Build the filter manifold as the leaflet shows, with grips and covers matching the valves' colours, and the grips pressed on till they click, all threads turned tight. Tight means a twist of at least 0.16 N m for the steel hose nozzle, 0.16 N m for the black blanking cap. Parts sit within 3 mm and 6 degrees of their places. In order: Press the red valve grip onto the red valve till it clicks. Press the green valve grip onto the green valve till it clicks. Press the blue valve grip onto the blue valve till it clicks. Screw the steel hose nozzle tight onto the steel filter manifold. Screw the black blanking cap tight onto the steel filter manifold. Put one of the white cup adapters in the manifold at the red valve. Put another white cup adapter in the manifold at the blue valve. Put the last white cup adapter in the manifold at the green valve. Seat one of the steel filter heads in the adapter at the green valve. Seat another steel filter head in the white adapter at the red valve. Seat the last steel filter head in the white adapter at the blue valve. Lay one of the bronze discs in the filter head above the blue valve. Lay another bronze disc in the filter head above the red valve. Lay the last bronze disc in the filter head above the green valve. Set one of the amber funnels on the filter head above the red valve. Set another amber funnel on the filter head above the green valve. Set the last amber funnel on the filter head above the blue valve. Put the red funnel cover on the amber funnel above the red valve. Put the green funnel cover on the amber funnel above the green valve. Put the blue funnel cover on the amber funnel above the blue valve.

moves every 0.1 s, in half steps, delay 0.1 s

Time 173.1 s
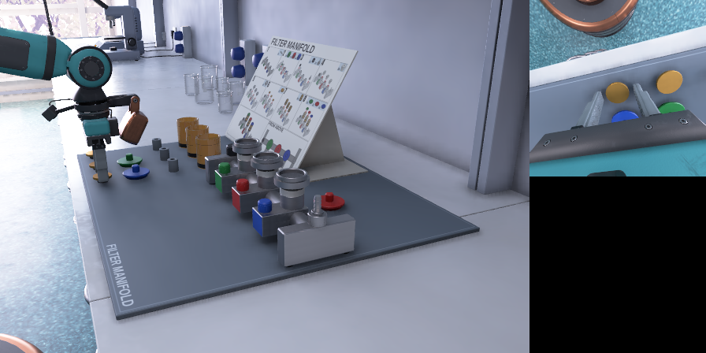C520 R409592505500600500461500592052

hold
hold
R498498499
R498492499
R498482499500500500496
R498476499
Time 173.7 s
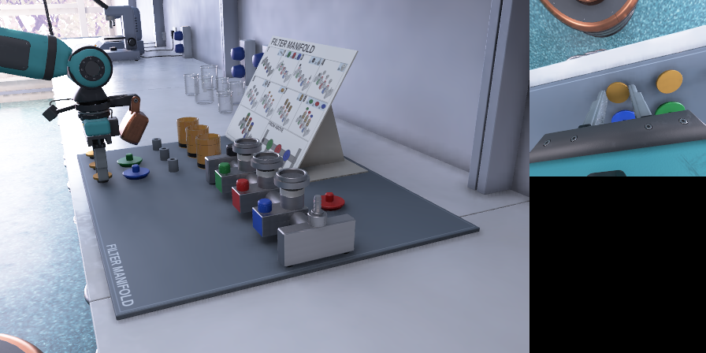C520 R409592505500600500461500592039

hold
hold
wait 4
R499498497
hold
hold
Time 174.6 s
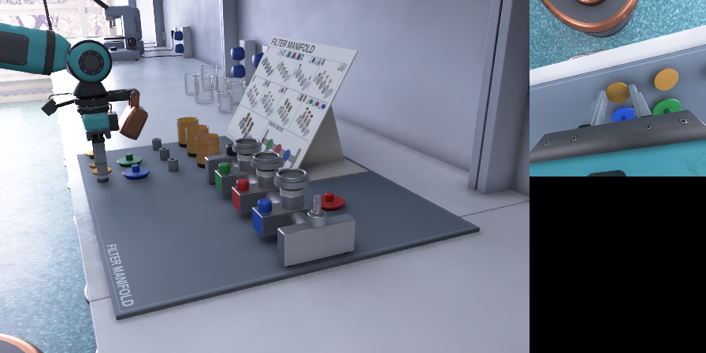C520 R409589505500600500461500592039

hold
R517482486
R538466473
R568452453
R592446437
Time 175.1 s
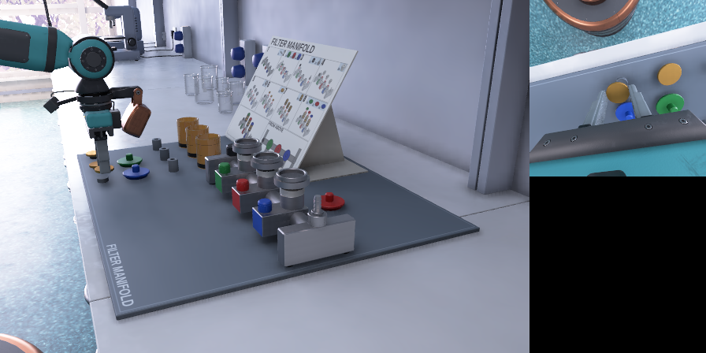C520 R416585501499600500461499592039

R608448426
R614450421
R618452418
R618454418
R620456417
